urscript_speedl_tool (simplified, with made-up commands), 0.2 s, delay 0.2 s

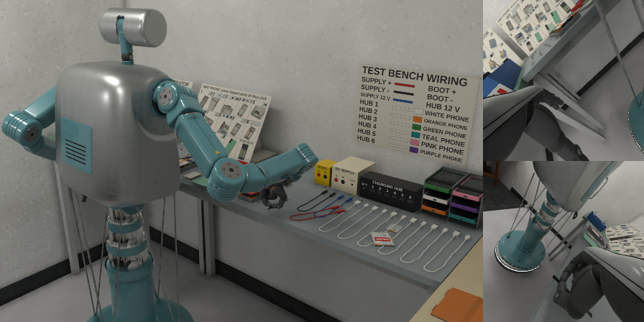R 92 712 1437, 0 100 -1, -77 0 64, 0, tips 18 38 106, 20 51 108, 7 44 64. L -591 822 1799, 0 100 0, -66 0 -75, 96, tips 15 12 123, 21 -106 124, 4 -106 125. Base. Camera 1543, 0 36 93, 100 1 0

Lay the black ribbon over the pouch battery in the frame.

right: speedl(in_tool([0.000, 0.000, 0.000, 0.00, 0.00, 0.00]), a=5)
right: rq_move(255)
right: set_thumb([0.000, 0.000, 0.000])
right: set_index([0.000, 0.000, 0.000])
right: set_middle([0.000, 0.000, 0.000])
left: speedl(in_tool([0.000, 0.000, 0.000, 0.00, 0.00, 0.00]), a=5)
left: rq_move(0)
left: set_thumb([0.000, 0.000, 0.000])
left: set_index([0.000, 0.000, 0.000])
left: set_middle([0.000, 0.000, 0.000])
set_base([-0.031, 0.289, 0.01])
